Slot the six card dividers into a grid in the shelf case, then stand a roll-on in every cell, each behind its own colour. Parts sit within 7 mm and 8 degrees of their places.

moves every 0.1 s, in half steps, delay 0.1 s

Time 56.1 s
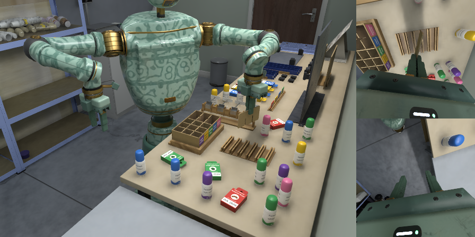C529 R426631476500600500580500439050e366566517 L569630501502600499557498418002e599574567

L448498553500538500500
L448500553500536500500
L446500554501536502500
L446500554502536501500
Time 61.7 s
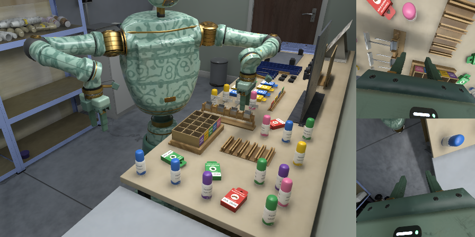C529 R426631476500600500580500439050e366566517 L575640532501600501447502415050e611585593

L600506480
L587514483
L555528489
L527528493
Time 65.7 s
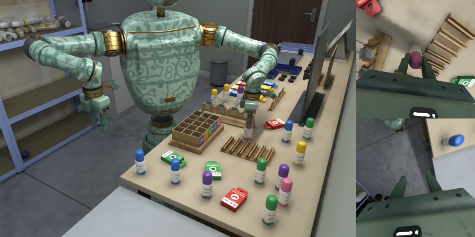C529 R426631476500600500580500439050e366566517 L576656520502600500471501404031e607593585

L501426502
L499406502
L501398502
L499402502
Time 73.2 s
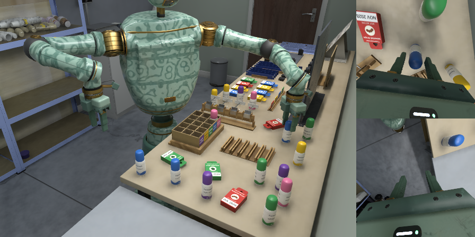C529 R426631476500600500580500439050e366566517 L618656515502600501523500403045e608589586

hold
L500496500
L500478500
L499452502
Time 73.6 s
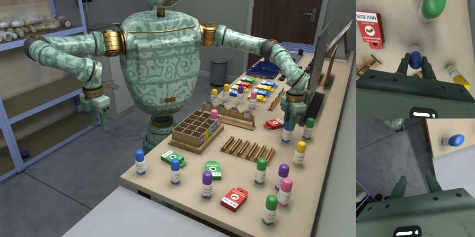C529 R426631476500600500580500439050e366566517 L618656515502600501523500403031e608589586

L499424502
L499404502
L496398501
L488402503
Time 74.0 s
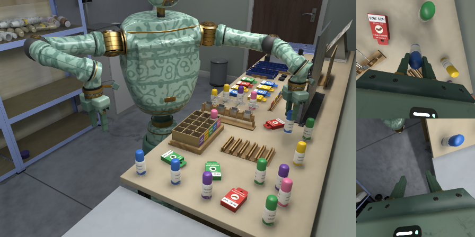C529 R426631476500600500580500439050e366566517 L618641515502600500524500403031e609582587

L459420509
L430444517
L410472520e504476514
L402492520
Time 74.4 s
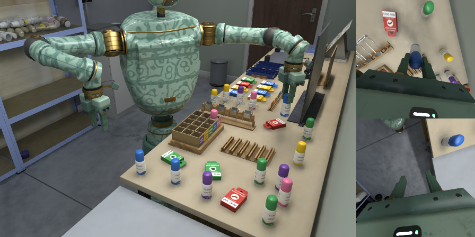C529 R426631476500600500580500439050e366566517 L609624517502600500524499403031e610575589

L398498521502502501500
L398500521
L396500522
L396500522
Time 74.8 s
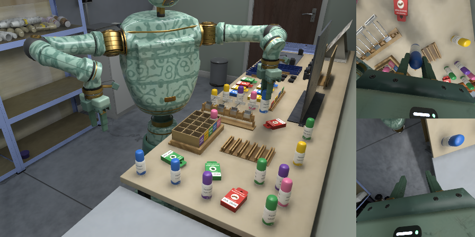C529 R426631476500600500580500439050e366566517 L587622521502600500523500403031e610572589

L398500521
L396500522
L396500522
L398500521
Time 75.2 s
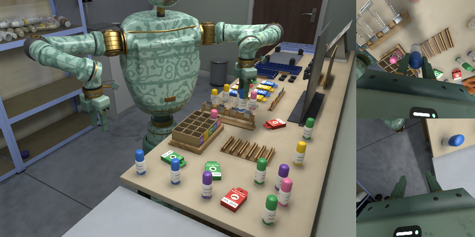C529 R426631476500600500580500439050e366566517 L565623525502600500523500403031e608569583

L396500522
L400500522
L420500517
L443500513
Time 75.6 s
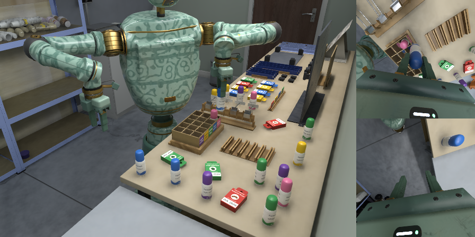C529 R426631476500600500580500439050e366566517 L543623529502600500523500403031e601566571

L471498508
hold
hold
L500500500
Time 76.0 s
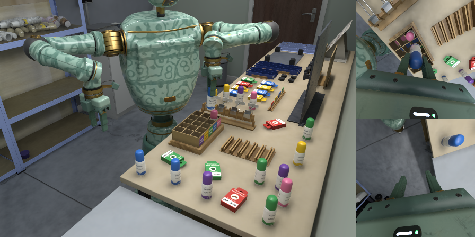C529 R426631476500600500580500439050e366566517 L535623531501600500523500403031e597564566

L500504500
L499524498
L499546498
L500564500
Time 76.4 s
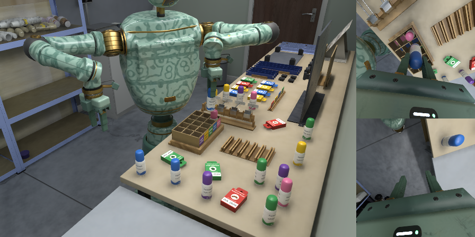C529 R426631476500600500580500439050e366566517 L535625530501600500523500403031e597566566

L500570500
L501562502
L500552500
L500558500
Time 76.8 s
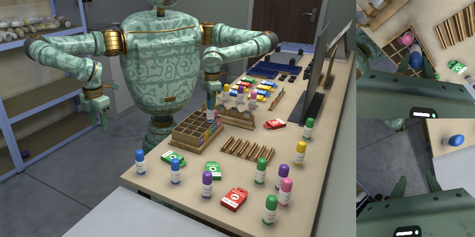C529 R426631476500600500580500439050e366566517 L535640530502600501523500403031e597576565

L500568500
L498556501
L499534502
L499514502
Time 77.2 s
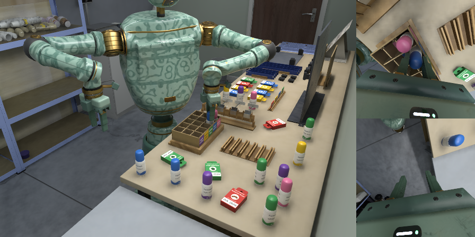C529 R426631476500600500580500439050e366566517 L535653530502600500523500403031e596586565

hold
hold
hold
L500502500500498500519
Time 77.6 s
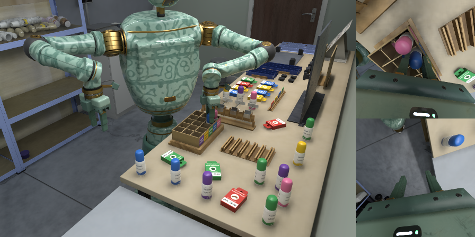C529 R426631476500600500580500439050e366566517 L535655530502600500523500403031e596587565

hold
hold
hold
L501486502
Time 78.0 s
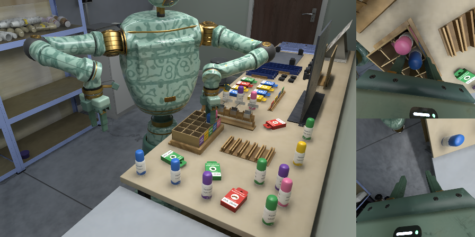C529 R426631476500600500580500439050e366566517 L535655530502600500524500403050e596587565

L501466502
L508446500
L520432499
L545442496
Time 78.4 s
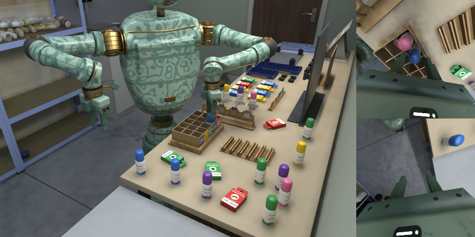C529 R426631476500600500580500439050e366566517 L536646530502600500524500403050e597582565

L577470494
L597492491
L601498490
L601500490
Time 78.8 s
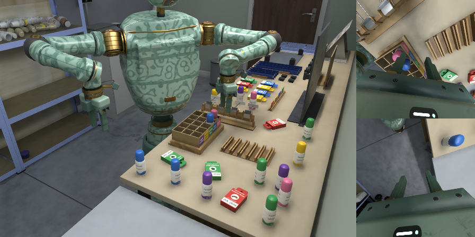C529 R426631476500600500580500439050e366566517 L554640529501600500524500403050e604577576

L601500492
L603500489
L603500489
L601500490
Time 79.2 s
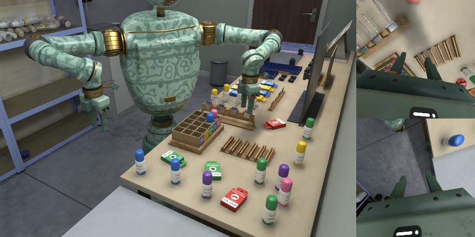C529 R426631476500600500580500439050e366566517 L576640526501600501524501403050e610578588

L601500490
L601500490
L601498490
L601500490
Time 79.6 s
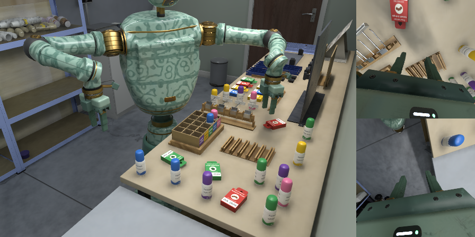C529 R426631476500600500580500439050e366566517 L599640524501600501524501403050e612579595

L601500490
L601500490
L602500487
L600502488
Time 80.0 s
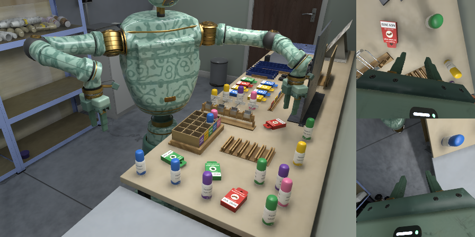C529 R426631476500600500580500439050e366566517 L622640523501600501524501403050e612580594

L600508488
L582518489
L548528493
L522526496
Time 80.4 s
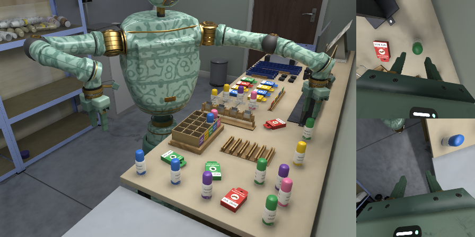C529 R426631476500600500580500439050e366566517 L641643521500600501524501403050e609583585

L508512498
L499502498
L498500499
hold
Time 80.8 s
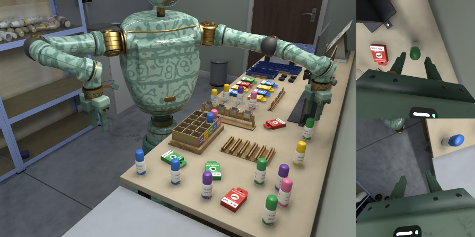C529 R426631476500600500580500439050e366566517 L643646521501600501524501403050e607584583

L498512501498500501500
L496536501498502501500
L498548501
L500542500
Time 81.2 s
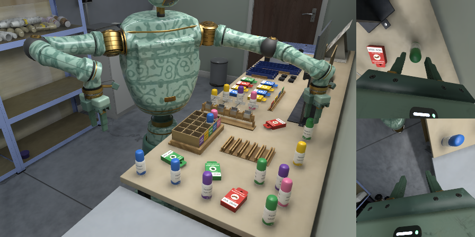C529 R426631476500600500580500439050e366566517 L643651521501600501523500403050e607586583

L500526500
L499510502
hold
hold
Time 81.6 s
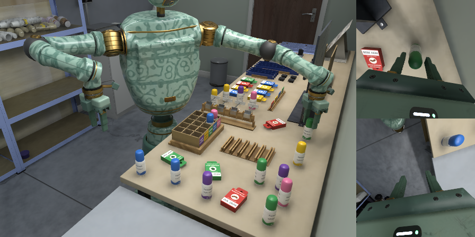C529 R426631476500600500580500439050e366566517 L643656521501600501523500403050e606589582

L500498500500500500476
hold
hold
hold
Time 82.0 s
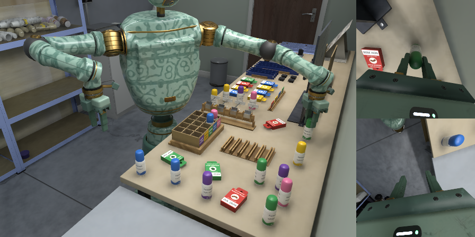C529 R426631476500600500580500439050e366566517 L643656521501600501523500403031e606589582

L500486500
L500460500
L500430500
L499404502
L492392502e510450514
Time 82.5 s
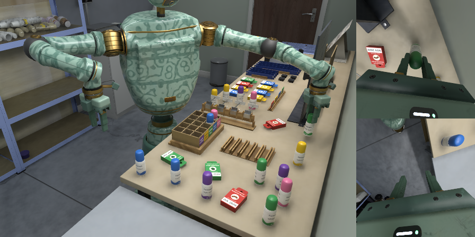C529 R426631476500600500580500439050e366566517 L643648520502600500523500403031e607586584

L485392504e509450512
L458414505e510460522
L423444508
L400472512
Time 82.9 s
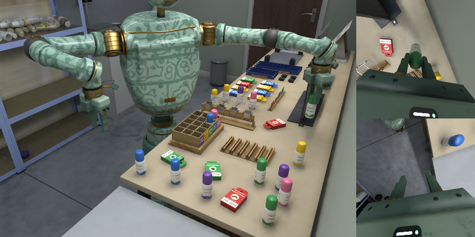C529 R426631476500600500580500439050e366566517 L638626521502600500523500403031e610576588

L390490515
L388498513
L385500512
L388500513
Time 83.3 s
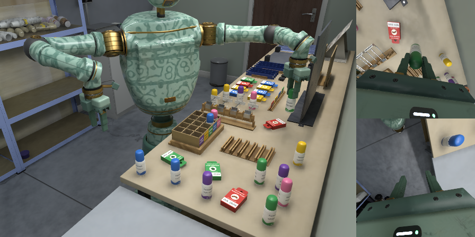C529 R426631476500600500580500439050e366566517 L615623523502600500523499403031e612574595

L388500513
L385500512
L385502512
L387500511
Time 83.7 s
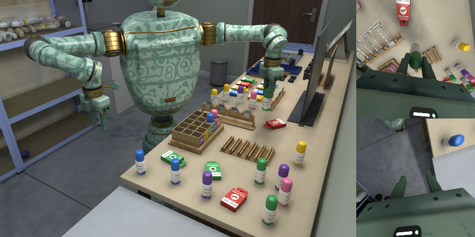C529 R426631476500600500580500439050e366566517 L591623525502600500523499403031e612572594

L385500512
L386500514
L388500513
L387500511
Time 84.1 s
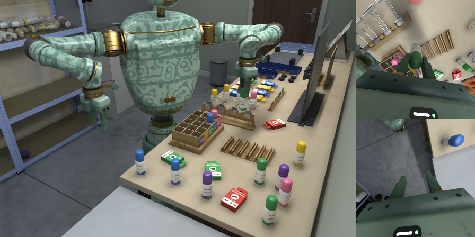C529 R426631476500600500580500439050e366566517 L566623527502600500523499403031e609570586

L385500512
L385500512
L388500513502502501500
L388500513
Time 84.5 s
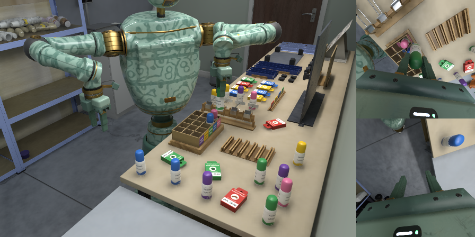C529 R426631476500600500580500439050e366566517 L541623529502600499523499403031e600566570

L387500511501500502500
L399498510
L420498509
L448500508
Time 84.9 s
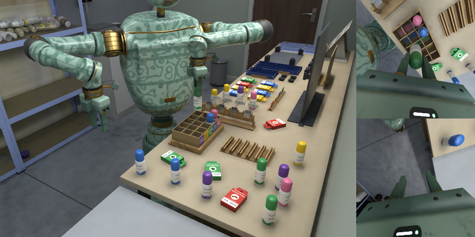C529 R426631476500600500580500439050e366566517 L518623532502600500523500403031e585561555

L478500504
hold
hold
hold
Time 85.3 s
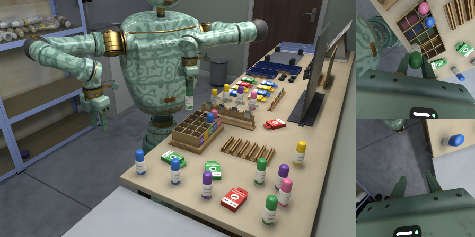C529 R426631476500600500580500439050e366566517 L511623532501600500523500403031e580560551

L496522501
L494548502
L496564501
L500568500500498500500
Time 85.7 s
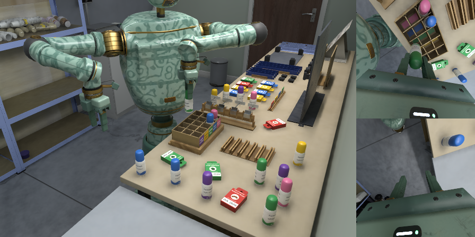C529 R426631476500600500580500439050e366566517 L511628532501600500523500403031e580564550

L501560502
L499552502500500500500
L498560501
L500568500
